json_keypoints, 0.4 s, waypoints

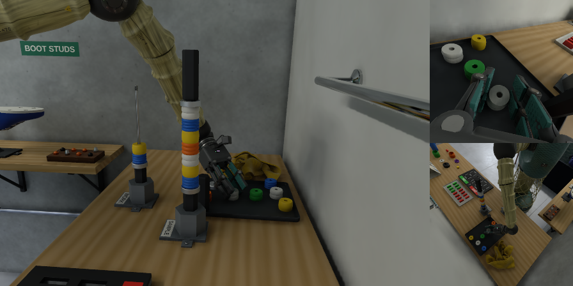R 838 -457 39, -1 -82 -57, -100 1 0, 36. Base. Camera 302 -1048 404, 59 76 -28, 79 -61 2
{"arm": {"points": [839.2, -358.5, 107.7, 866.2, -457.3, 39.1, 809.9, -456.7, 39.2]}, "base": [0.0, 0.0, 0.000]}

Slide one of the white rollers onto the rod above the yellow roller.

{"arm": {"points": [783.0, -331.1, 245.6, 822.0, -424.3, 177.0, 776.7, -431.9, 176.8]}, "base": [0.2, 0.0, 0.000]}
